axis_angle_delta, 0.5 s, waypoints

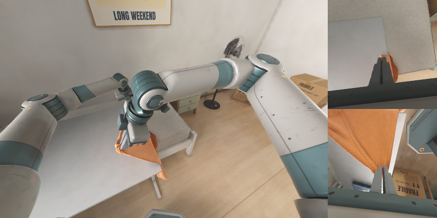R 347 177 297, -2 44 -90, -88 -43 -19, 5. L 787 328 122, 29 2 -96, 49 -86 13, 3. Base. Camera 141 10 659, 76 7 -65, 9 -100 0

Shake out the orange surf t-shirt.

right position: -4.8 8.9 -6.3; rotation: 0.24 0.96 0.12 6.8; gripper: 0.3
left position: -2.5 4.6 -3.1; rotation: 0.95 -0.07 0.32 0.9; gripper: 0.0
base: 0.0 0.1 0.0
